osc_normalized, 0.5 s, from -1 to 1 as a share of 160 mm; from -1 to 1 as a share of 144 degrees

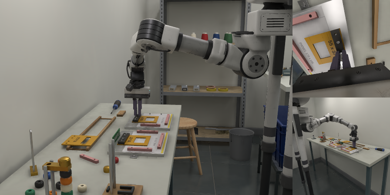R 687 -239 39, 0 0 -100, 100 -2 0, 8. Base. Camera 429 1196 425, 15 -97 -21, -99 -15 -1

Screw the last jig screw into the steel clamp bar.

[0.000, 0.000, 0.000, 0.000, 0.000, -0.161, 1.00, 0.000, 0.000, 0.000]
